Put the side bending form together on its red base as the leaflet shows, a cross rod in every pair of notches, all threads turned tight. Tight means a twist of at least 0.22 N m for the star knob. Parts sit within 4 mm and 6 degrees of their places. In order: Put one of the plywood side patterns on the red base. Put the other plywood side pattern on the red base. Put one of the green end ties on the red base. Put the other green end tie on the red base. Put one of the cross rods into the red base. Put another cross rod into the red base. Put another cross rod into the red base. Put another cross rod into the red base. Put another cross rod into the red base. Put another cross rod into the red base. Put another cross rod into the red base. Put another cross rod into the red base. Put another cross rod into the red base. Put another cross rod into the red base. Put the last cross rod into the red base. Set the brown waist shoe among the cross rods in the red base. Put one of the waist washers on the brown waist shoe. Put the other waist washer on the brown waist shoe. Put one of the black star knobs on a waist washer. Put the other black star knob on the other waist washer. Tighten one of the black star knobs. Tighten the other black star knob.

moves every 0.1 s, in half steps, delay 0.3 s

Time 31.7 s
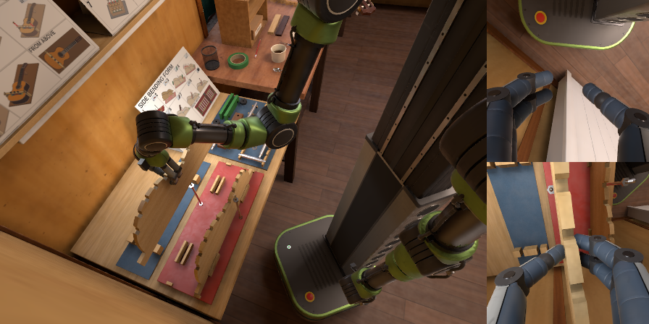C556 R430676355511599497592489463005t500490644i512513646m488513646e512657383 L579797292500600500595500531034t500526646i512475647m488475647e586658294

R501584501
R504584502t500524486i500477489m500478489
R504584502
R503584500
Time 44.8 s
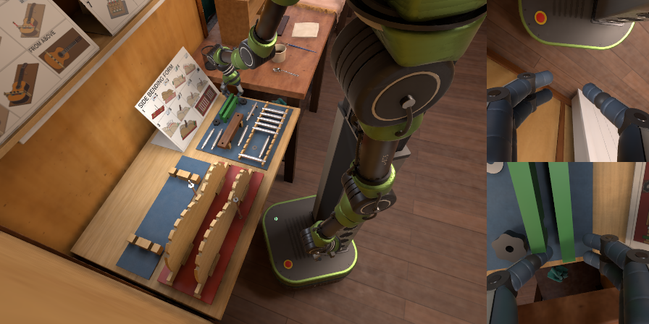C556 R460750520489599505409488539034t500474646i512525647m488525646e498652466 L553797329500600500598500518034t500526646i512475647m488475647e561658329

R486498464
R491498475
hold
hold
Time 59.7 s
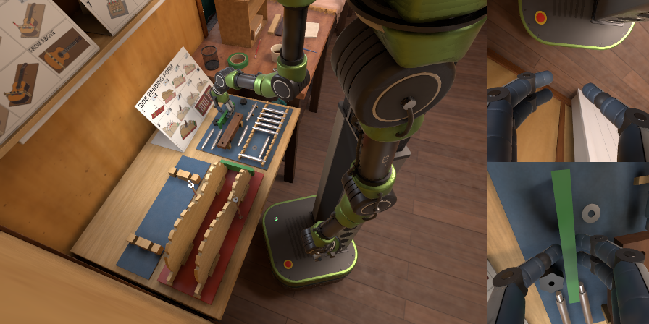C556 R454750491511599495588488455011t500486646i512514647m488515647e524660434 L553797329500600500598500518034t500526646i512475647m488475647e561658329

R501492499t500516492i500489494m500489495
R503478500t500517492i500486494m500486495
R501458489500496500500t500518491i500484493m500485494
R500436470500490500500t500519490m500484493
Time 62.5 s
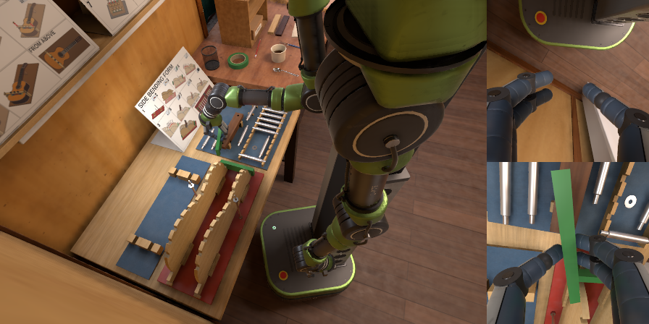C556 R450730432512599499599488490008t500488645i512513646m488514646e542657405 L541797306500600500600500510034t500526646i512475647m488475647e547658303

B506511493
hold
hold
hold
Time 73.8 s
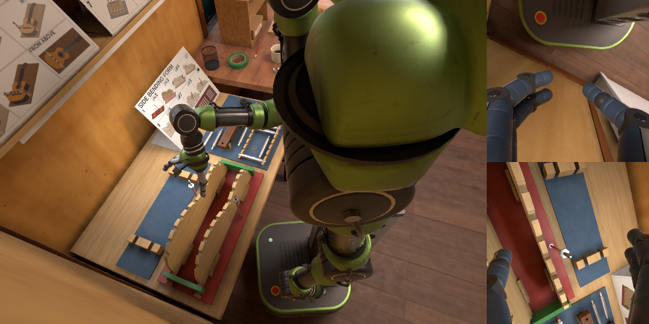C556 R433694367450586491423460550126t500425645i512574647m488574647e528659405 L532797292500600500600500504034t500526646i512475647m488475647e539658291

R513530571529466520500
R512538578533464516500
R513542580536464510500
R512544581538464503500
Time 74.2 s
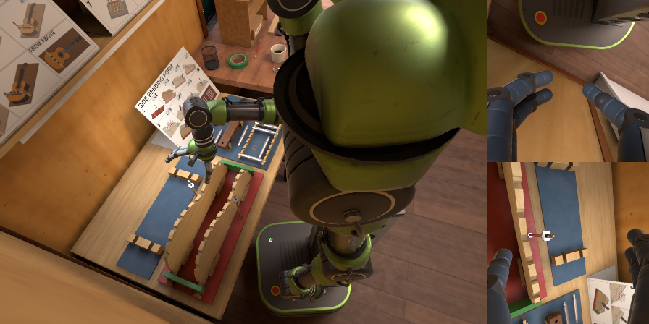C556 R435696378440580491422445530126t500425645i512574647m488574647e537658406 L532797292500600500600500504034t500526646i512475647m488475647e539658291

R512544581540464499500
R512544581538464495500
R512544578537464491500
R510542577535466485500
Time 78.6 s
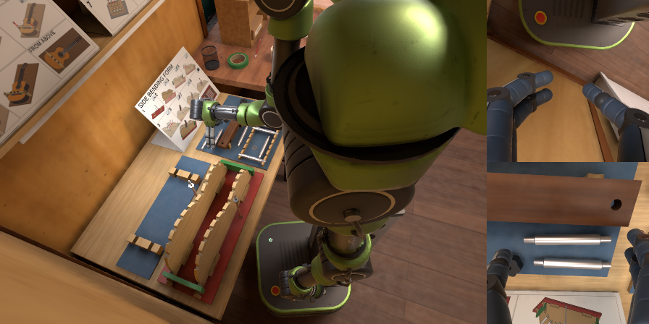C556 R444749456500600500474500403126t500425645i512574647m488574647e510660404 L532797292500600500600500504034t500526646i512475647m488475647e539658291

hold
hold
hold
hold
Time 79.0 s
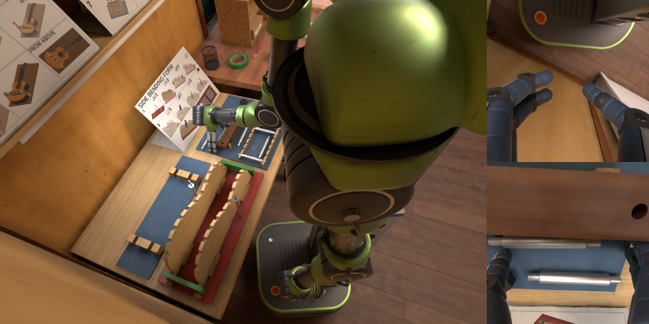C556 R444755456500600500474500403126t500425645i512574647m488574647e508660405 L532797292500600500600500504034t500526646i512475647m488475647e539658291

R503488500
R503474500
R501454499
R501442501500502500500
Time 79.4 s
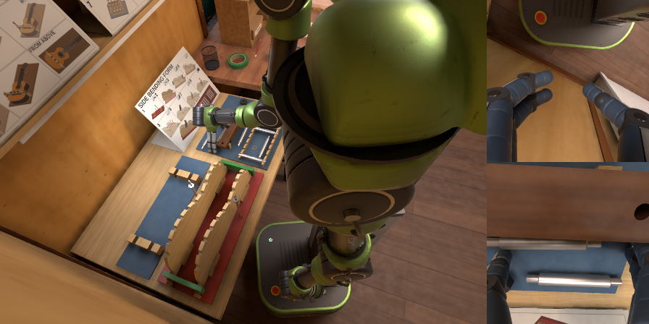C556 R444755456500600500474500403126t500425645i512574647m488574647e508660405 L532797292500600500600500504034t500526646i512475647m488475647e539658291

R507446510500510500500
R513460523500520500500
R517488533499528501500
R517514536499530501500
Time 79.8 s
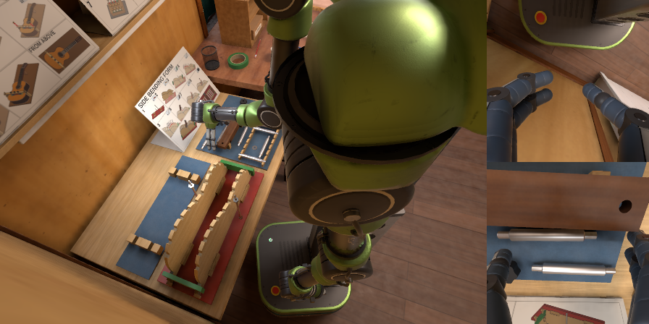C556 R444747456500600500473500404126t500425645i512574647m488574647e511660404 L532797292500600500600500504034t500526646i512475647m488475647e539658291

R514538528500524500500
R509550516
R505548506
R503538500
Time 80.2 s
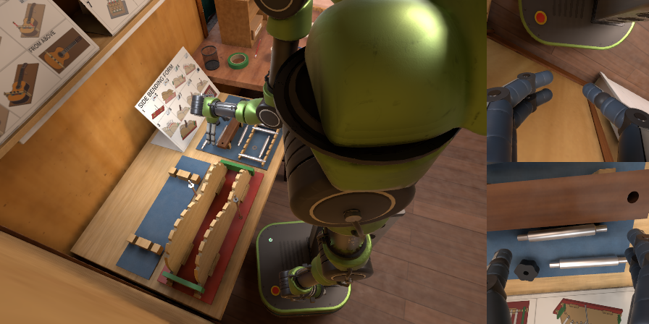C556 R447748461499600500459499409126t500425645i512574647m488574647e509660406 L532797292500600500600500504034t500526646i512475647m488475647e539658291

R501522499500500500500
hold
R501504499
hold
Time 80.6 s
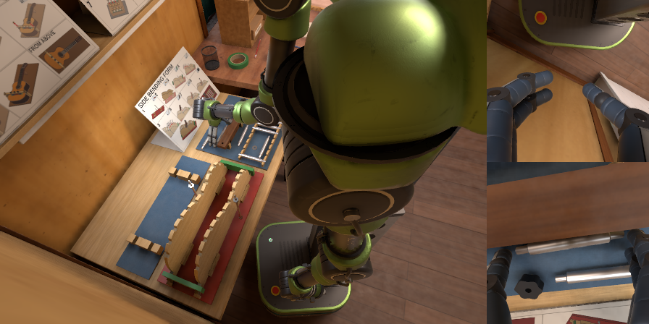C556 R447754462500600500456500410126t500425645i512574647m488574647e506659407 L532797292500600500600500504034t500526646i512475647m488475647e539658291

hold
hold
R500502500
R500504500t500505500i500496500m500495500
R500504500t500504501i500498501m500497501
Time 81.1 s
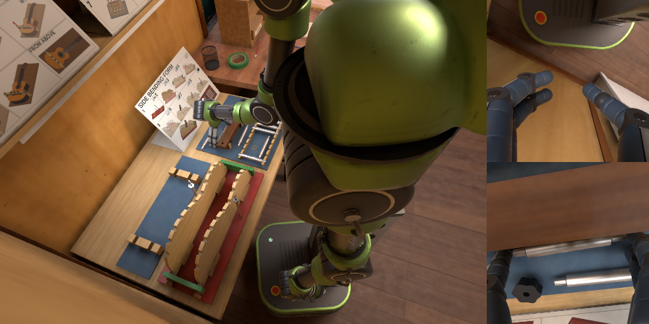C556 R447755462500600500456500410126t500425645i512574647m488574647e505659408 L532797292500600500600500504034t500526646i512475647m488475647e539658291

Rt500508503i500494502m500494502
Rt500502501i500499501m500499500
Rt500507502i500493502m500495501
Rt500512503i500489503m500492502
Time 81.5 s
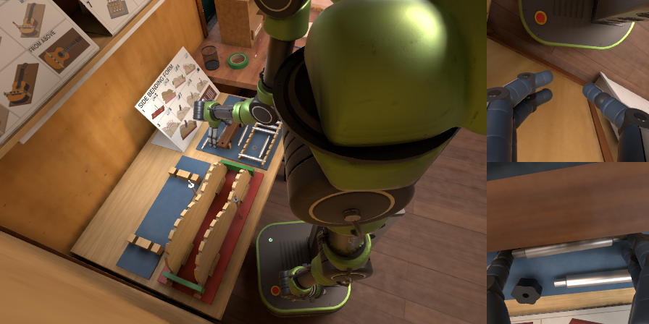C556 R447756462500600500456500410126t500428645i512572647m488571647e505659408 L532797292500600500600500504034t500526646i512475647m488475647e539658291

R501498499t500515503i500486503m500491502
R501488499m500493502
R501472499i500484504
R500442497t500508502i500486504m500496501
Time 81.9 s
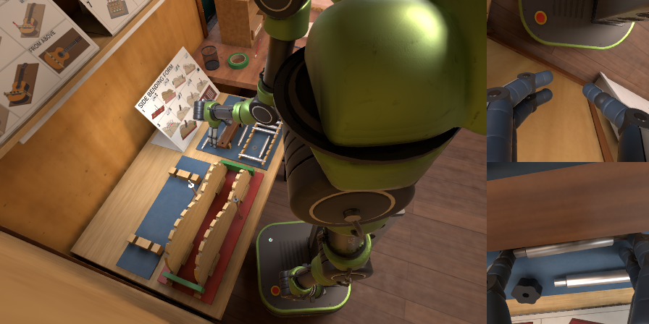C556 R447755462500600500457500410121t500431647i512572647m488566648e505659408 L532797292500600500600500504034t500526646i512475647m488475647e539658291

R499416490500498500500t500501500i500491503m500504499
R496402460500488500500
R494402427500480500500t500501501
R489412399500472500500t500502501i500490503
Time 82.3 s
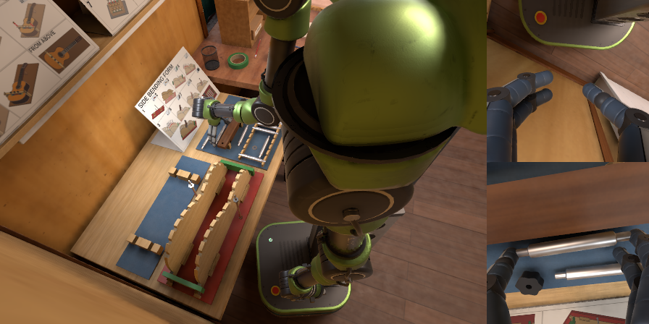C556 R447749462500600500457500410118t500433647i512574646m488561650e508660406 L532797292500600500600500504034t500526646i512475647m488475647e539658291

R487420382500466500500
R486426375500464500500t500508502i500490503m500498500
R487428372500464500500t500510503i500489503m500497501
R487428372499464499500
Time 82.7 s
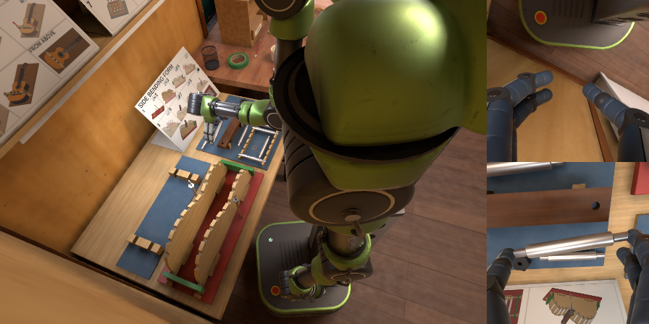C556 R445734449500600501469500405122t500429646i512571647m488565649e518660401 L532797292500600500600500504034t500526646i512475647m488475647e539658291

R487428372497464500500t500508502m500498500
R485430370497464500500t500507502i500489503m500499500
R484432369497464500500t500506501i500488503
R484440366499462499500i500490503m500501500
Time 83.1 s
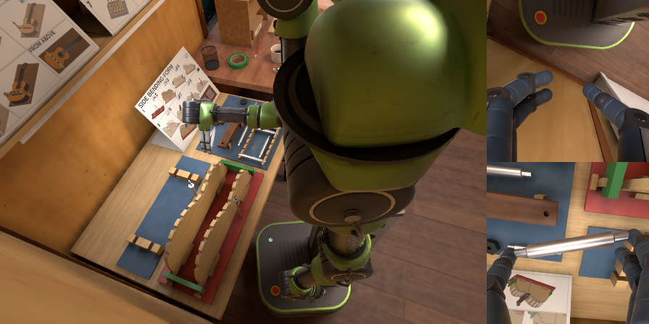C556 R443724431500600501485501401119t500431646i512572646m488563649e524660400 L532797292500600500600500504034t500526646i512475647m488475647e539658291

R484448363499460499500t500505501m500502499
R484454360497460500500t500504501i500492502m500502499
R483460359497460500500t500503501m500503499
R484462358497460500500t500502501i500493502m500503499
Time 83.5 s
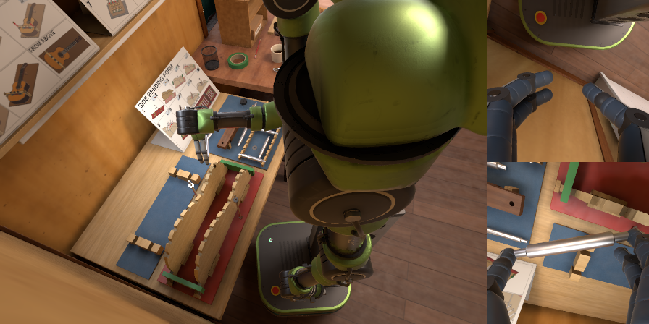C556 R440713408500600501508501400119t500431646i512572646m488563649e527660403 L532797292500600500600500504034t500526646i512475647m488475647e539658291

R483464356497460500500t500501501i500494502m500504499
R483464356499460499500i500496501
R483466356499460499500
R482472355499460499500t500505501i500494502m500499500
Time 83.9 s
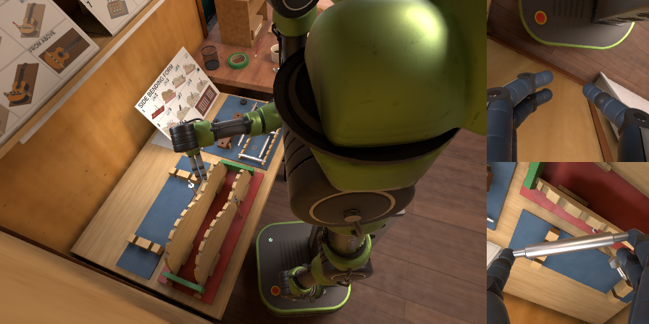C556 R438707386500600501529501404122t500429645i512571646m488566648e521660404 L532797292500600500600500504034t500526646i512475647m488475647e539658291

R483478353497460500500t500506502i500493503m500498501
R483488353497458500500t500506502i500492503
R483494353497458500500t500505501i500492502
R483500353499458499500i500491502m500499500
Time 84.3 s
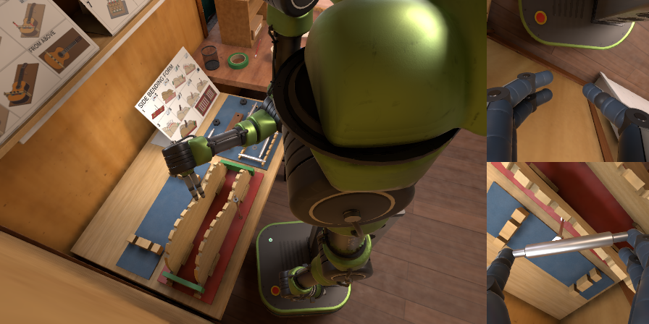C556 R435702364500600501549501413122t500430646i512572646m488567648e512660398 L532797292500600500600500504034t500526646i512475647m488475647e539658291

R485502355499458499500t500507501i500490502m500498500
R485504355499458501500t500506502i500491503
R485506355499460501500t500505502i500493503m500501500
R484514358497460500500t500503501i500494502m500502499
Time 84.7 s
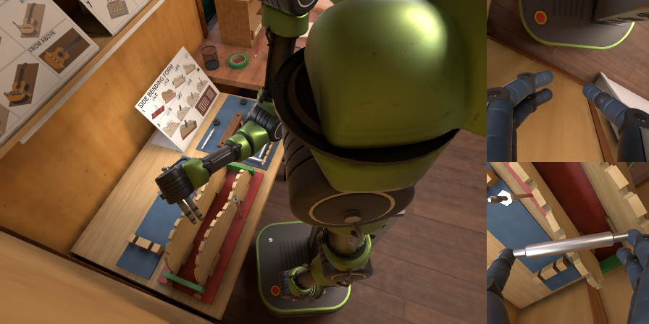C556 R432702341501600501568501426121t500430645i512571646m488565648e503658388 L532797292500600500600500504034t500526646i512475647m488475647e539658291

R486526362497460500500t500501501i500494502m500503499
R488544379497464500500
R491558400499472501500
R493560433499482501500t500504501
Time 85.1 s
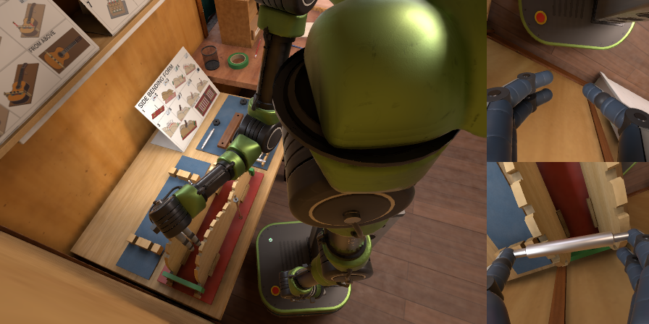C556 R429704318500600501582500443122t500430645i512572646m488566648e496654375 L532797292500600500600500504034t500526646i512475647m488475647e539658291

R498552462499488501500t500506502i500493502m500499501
R501536486t500507502i500492502m500498501
R500518497
hold
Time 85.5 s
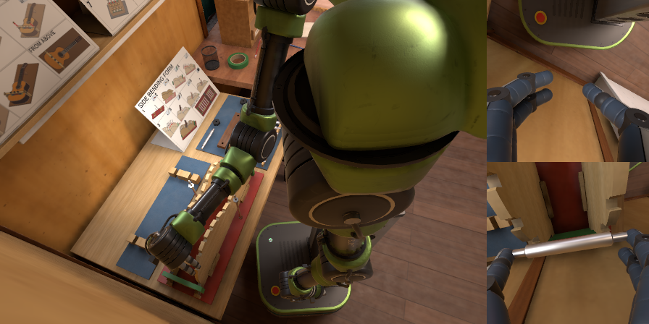C556 R427713304500600501589500454123t500429646i512571647m488567648e492650367 L532797291500600500600500504034t500526646i512475647m488475647e539658291

hold
hold
hold
Rt500505501i500492502
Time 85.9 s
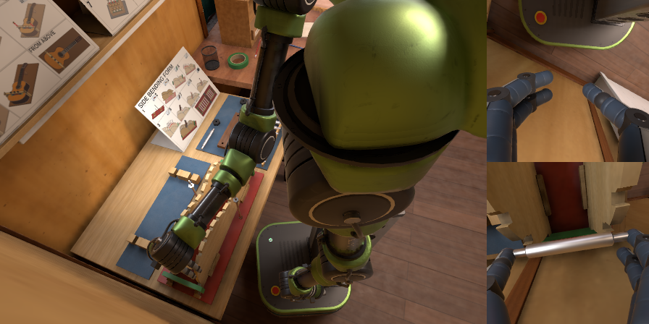C556 R427716304500600501590500455121t500430646i512571646m488565648e492650366 L532797292500600500600500504034t500526646i512475647m488475647e539658291

R503498503
R503498506t500504501
Rt500503501i500493502m500501499
Rt500502501i500494502m500502499
Ri500495502
Rt500502501i500496502m500503500
Rm500502500
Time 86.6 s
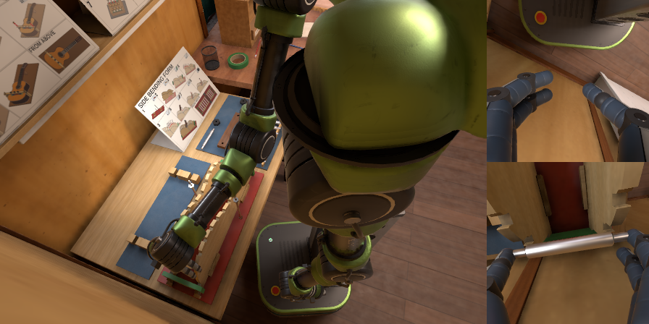C556 R427716304500600501590500455122t500429645i512571646m488566648e492650367 L532797292500600500600500504034t500526646i512475647m488475647e539658291

Rt500503501i500495502
R503502503t500506502i500492502m500497501
R504510507497502500500t500509502i500490502m500495501
R502520509m500495501
R502528509
R503530506t500505502i500491503m500499500
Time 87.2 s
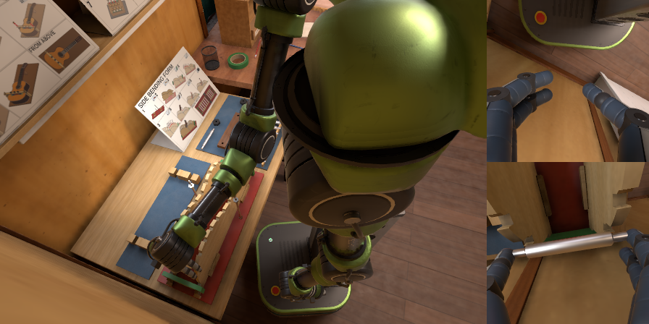C556 R427716304500600500589500455122t500430646i512571647m488566648e492650367 L532797292500600500600500504034t500526646i512475647m488475647e539658291

R503528503t500502501i500492503m500502500
R501522501t500501501i500496502m500501500
Rt500501500i500500499m500500499
Rt500499500i500502499m500501500
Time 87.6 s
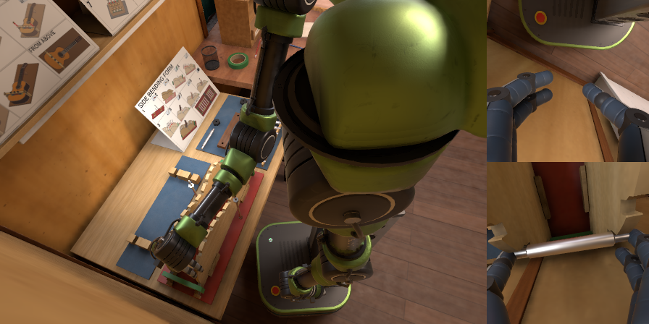C556 R427721305500600500589500455120t500430646i512572646m488564649e492650367 L532797292500600500600500504034t500526646i512475647m488475647e539658291

Rt500498500i500503499m500503500
R503500503t500497500i500503500m500505500
Rm500503501
Rt500498500i500500501m500503500
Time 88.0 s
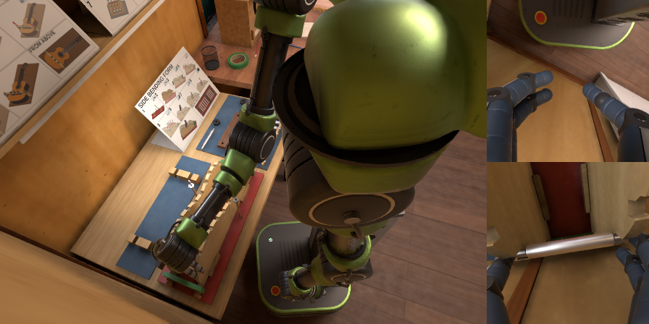C556 R427723305500600500589500455124t500428645i512574645m488566648e492650367 L532797292500600500600500504034t500526646i512475647m488475647e539658291

Rm500503499
Rt500499500i500498501m500503498
Rm500503498
Rm500503499
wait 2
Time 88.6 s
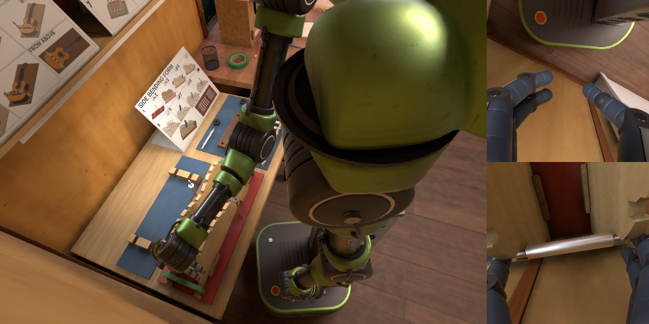C556 R428723305500600500589500455126t500425645i512575646m488571647e492650367 L532797292500600500600500504034t500526646i512475647m488475647e539658291

R501484501
R501466501t500505500i500495500m500496500
R501434504500502500500t500512500i500487500m500488500
R502412511500506500500t500512500i500487500
R504410534500520500500t500511500i500488500m500489500
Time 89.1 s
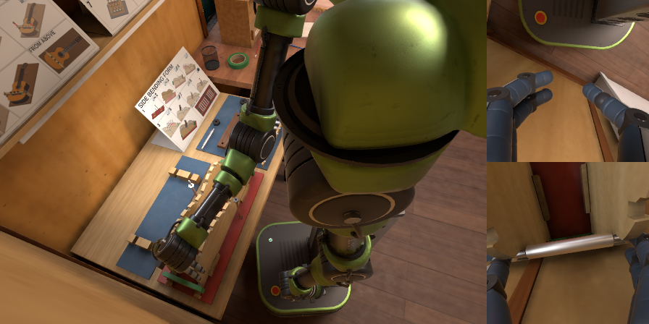C556 R427722305500600500589500455126t500425645i512574646m488574647e492650367 L532797292500600500600500504034t500526646i512475647m488475647e539658291

R506424560500534500500t500511500i500488500m500489500
R505444580500544497500t500511500i500487500m500489500
R504460588500550497500t500511500i500488500m500489500
R504476591500552497500t500511500i500488500m500489500
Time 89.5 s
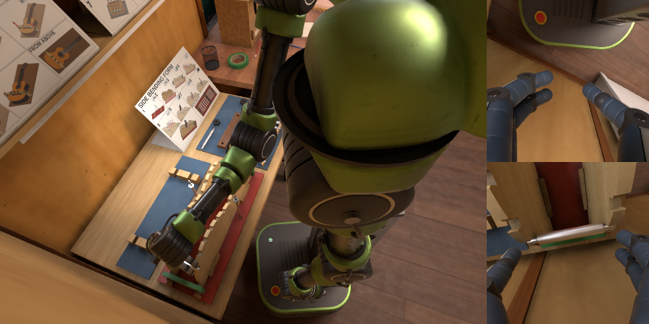C556 R427709308500600499586500450104t500439646i512559646m488561647e493652370 L532797291500600500600500504034t500526646i512475647m488475647e539658291

R504486591499552499500t500511500i500488500m500489500
R504492591496552501500t500511500i500488500m500489500
R504492588493552504500t500512500i500488500m500489500
R506494587488550508500t500512500i500488500m500488500
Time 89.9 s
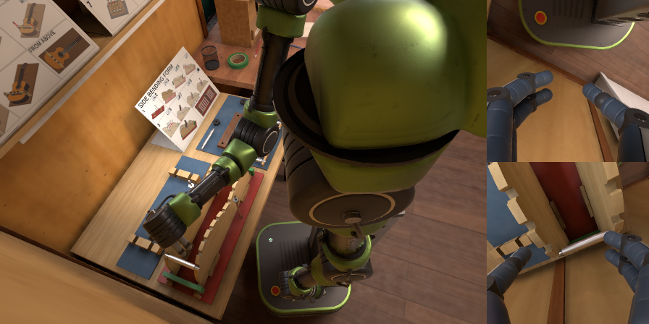C556 R428703321501600499570499429077t500452646i512545646m488547647e495654376 L532797292500600500600500504034t500526646i512475647m488475647e539658291

R507494585484548512500t500512500i500488500m500488500
R506496584481546515500t500512500i500488500m500488500
R507496582481546515500t500506500i500495500m500489500
R507496582481546515500t500506500i500495500m500494500
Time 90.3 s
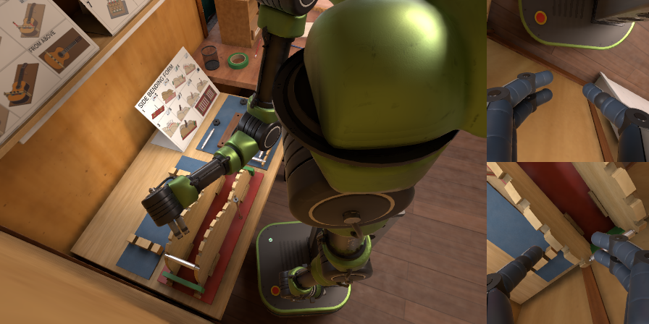C556 R428702333498600495550496414053t500464646i512533647m488536647e498656382 L532797292500600500600500504034t500526646i512475647m488475647e539658291

R507496582481546515500t500502500i500499500m500499500
R506496584481548515500t500506499i500496500m500497499
R506496584482548513500t500501500i500499500m500499500
R504498585484548512500t500505499i500497500m500495499
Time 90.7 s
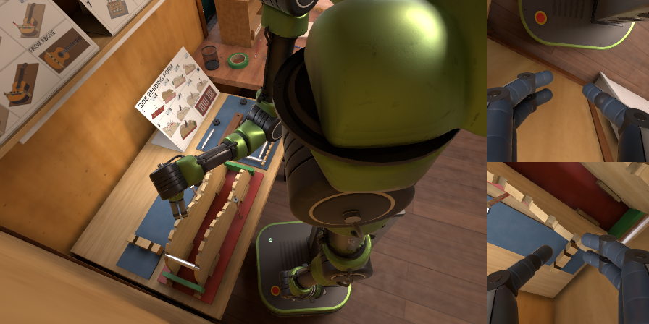C556 R429702347487598485525489404031t500475646i512523647m488524647e507659394 L532797292500600500600500504034t500526646i512475647m488475647e539658291

R506500587484548509500t500499500i500501500m500499500
R506502587485550508500m500499500
R507504588487550506500t500499500i500501500
R507506588487552506500
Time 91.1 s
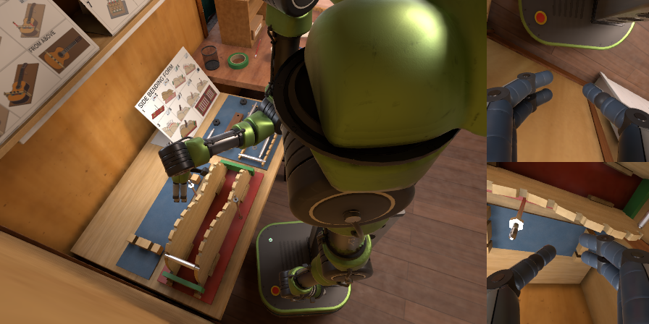C556 R429701360475595480500480402025t500479645i512521646m488521646e515660401 L532797292500600500600500504034t500526646i512475647m488475647e539658291

R505506589488552505500
R505508589488552505500
R505512589490552504500
R505520589490550501500
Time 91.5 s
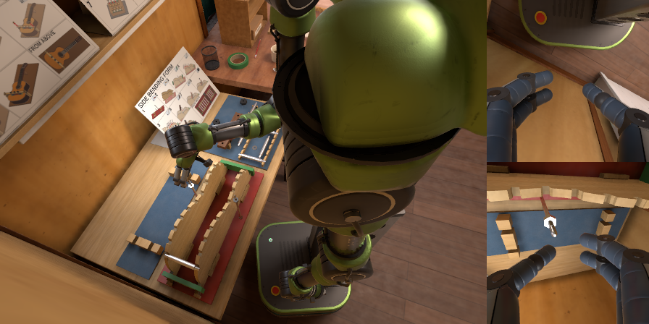C556 R429702374466592481475471408026t500478645i512521647m488521647e522660404 L532797292500600500600500504034t500526646i512475647m488475647e539658291

R504528591493552498500
R503534589493552498500
R503540589493552495500
R503542589493552495500
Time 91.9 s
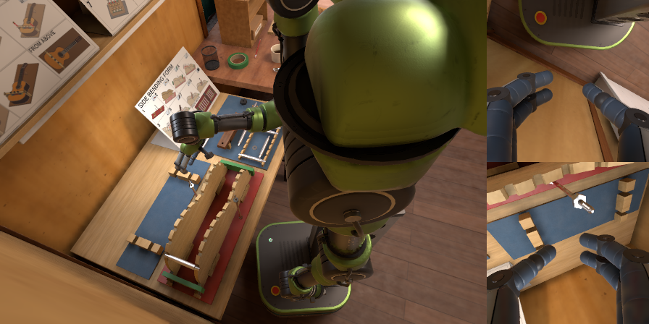C556 R430704388460591485451465420026t500478645i512521647m488521647e526660404 L532797292500600500600500504034t500526646i512475647m488475647e539658291

R504542588493552495500
R504542588493552495500
R504542588493552495500
R504542591495552494500
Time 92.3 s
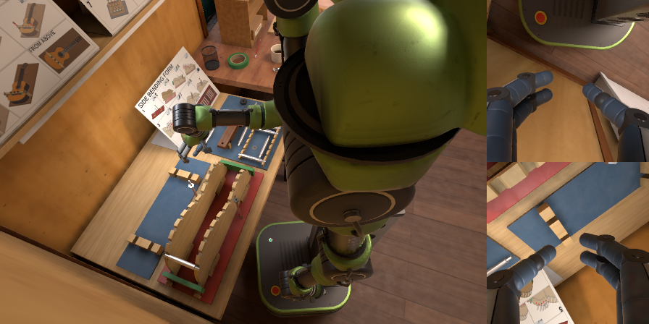C556 R430710401459591492432464436026t500478645i512521647m488521647e526660402 L532797292500600500600500504034t500526646i512475647m488475647e539658291

R503542589493552493500
R503542589493552493500
R503542587492552494500
R504542588493552493500
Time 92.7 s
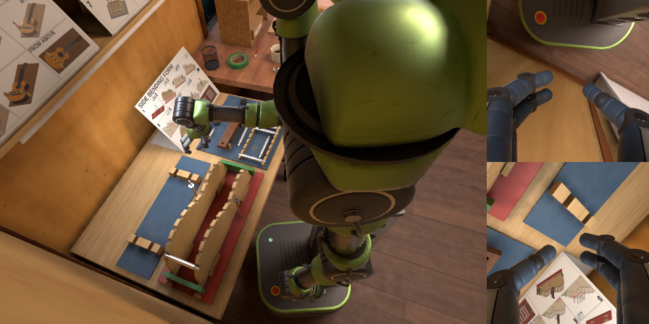C556 R430716415460592500416464459026t500478645i512521647m488521647e523660401 L532797292500600500600500504034t500526646i512475647m488475647e539658291

R504542588492552491500
R504540588492552491500
R503540587491552490500
R502538582489548488500
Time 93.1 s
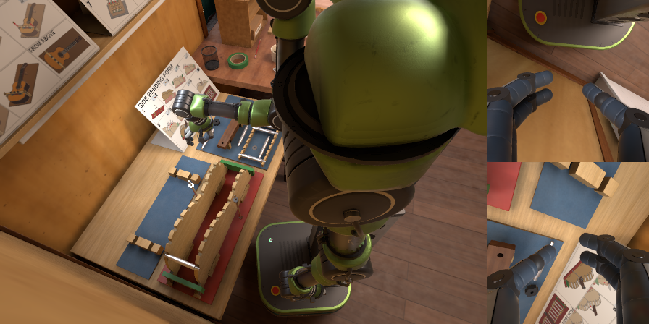C556 R431724431466594507406466490026t500478645i512521647m488521647e515660402 L532797292500600500600500504034t500526646i512475647m488475647e539658291

R500534578488546484500
R499530568487540480500
R500526557487534477500
R501528540490524480500
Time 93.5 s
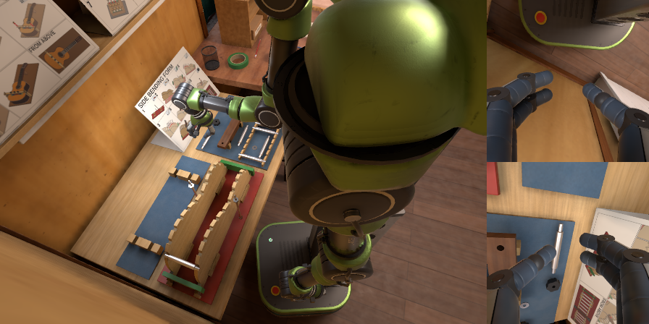C556 R431731445474596510406472518026t500478645i512522647m488521647e505659407 L532797292500600500600500504034t500526646i512475647m488475647e539658291

R501530528492516485500
R503524516
hold
R503504500499502499500
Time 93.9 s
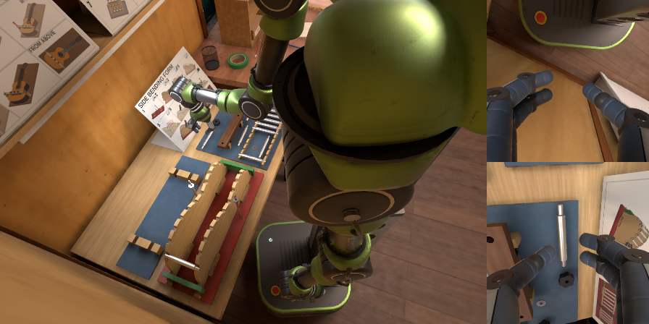C556 R431736453487599507408485536026t500478645i512522647m488521647e494657414 L532797292500600500600500504034t500526646i512475647m488475647e539658291

hold
hold
hold
hold
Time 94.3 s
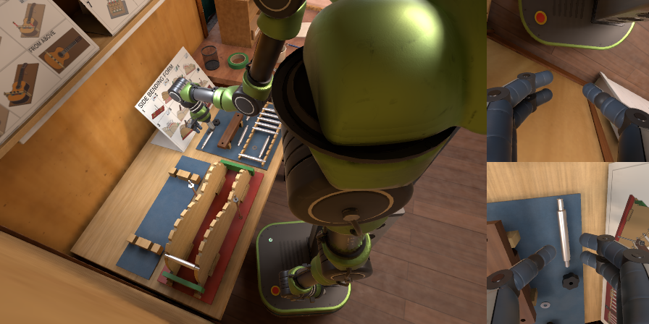C556 R431738455489599506409488539026t500478645i512522647m488521647e492656416 L532797292500600500600500504034t500526646i512475647m488475647e539658291

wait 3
R502500496
hold
hold
R501498499
hold
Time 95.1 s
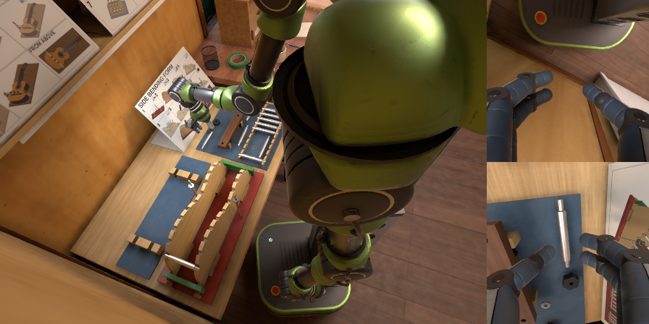C556 R431739455489599506409488539026t500478645i512522647m488521647e492656416 L532797292500600500600500504034t500526646i512475647m488475647e539658291

hold
R501508501499500496500
R501520504495500491500
R501542507491500484500
R501560507488500481500
R501568507
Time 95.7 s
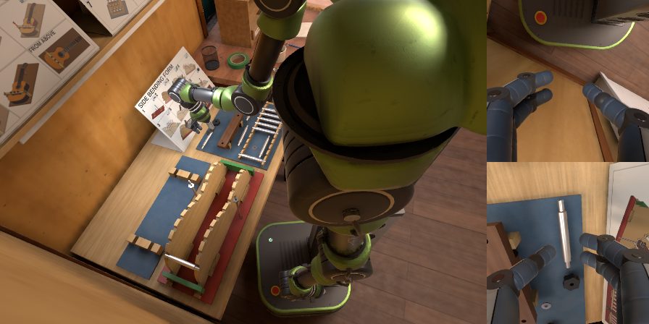C556 R431740455491599505408490539026t500478645i512522647m488521647e490655417 L532797292500600500600500504034t500526646i512475647m488475647e539658291

R503566503
R503556500
R503542497
R503524497
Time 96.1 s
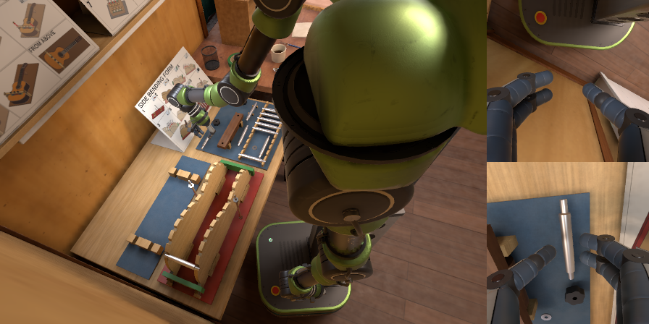C556 R431750456499600500408499539026t500478645i512522647m488521647e478649424 L532797292500600500600500504034t500526646i512475647m488475647e539658291

R503512497500500500500
hold
hold
hold
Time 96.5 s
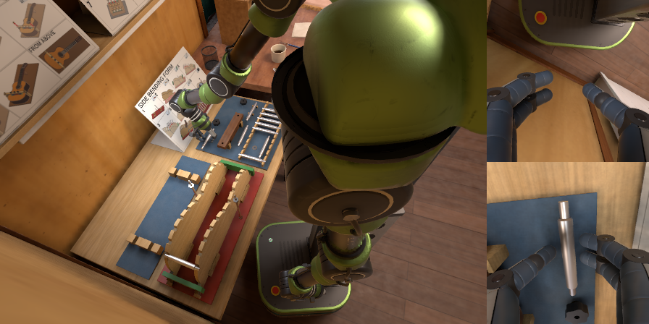C556 R431755456500600500408500539026t500478645i512521647m488521647e473645428 L532797292500600500600500504034t500526646i512475647m488475647e539658291

hold
Rt500503500i500496500m500496500
Rt500508500i500493500m500493500
Rt500510497i500492498m500492498
Rt500521491i500484494m500484494
R503498500t500527485i500478490m500478490
